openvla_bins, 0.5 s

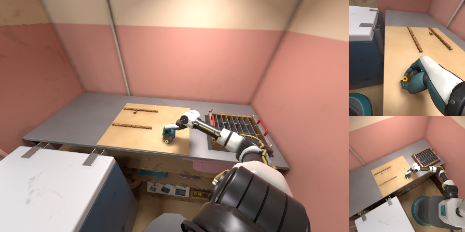R -47 150 759, -27 93 26, -80 -37 47, 6, tips 14 30 124, 16 59 125, 6 44 68, -10 41 60, -21 40 54. Base. Head -45 38. Camera 630, 2 -77 -64

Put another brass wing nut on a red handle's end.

128 128 128 116 126 134 0 128 128 128 128 128 128 128 128 128 128 128 128 128 128 128 128 128 128 128 128
